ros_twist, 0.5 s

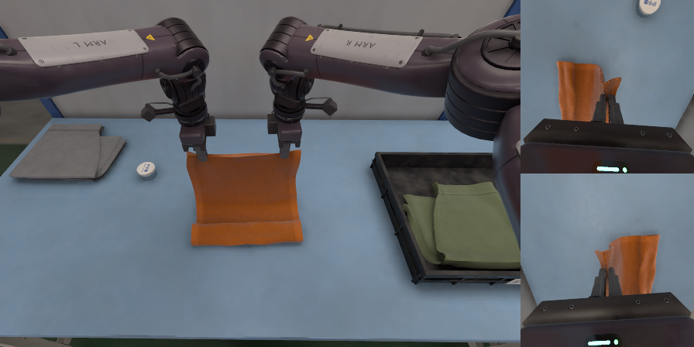R 609 -61 185, 6 0 -100, -100 -5 -6, 5. L 599 147 184, 6 0 -100, 100 5 6, 5. Base. Head 0 49. Camera 136 0 646, 65 0 -76, 0 -100 0

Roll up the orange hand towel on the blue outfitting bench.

right_twist: {linear: {x: -0.129, y: -0.006, z: 0.050}, angular: {x: 0.00, y: 0.08, z: 0.00}}
right_gripper: {position: 0.006}
left_twist: {linear: {x: -0.129, y: -0.007, z: 0.052}, angular: {x: 0.00, y: 0.07, z: 0.00}}
left_gripper: {position: 0.006}
cmd_vel: {linear: {x: 0.000, y: 0.000}, angular: {z: 0.000}}
head: {pan: 0.00, tilt: 0.00}
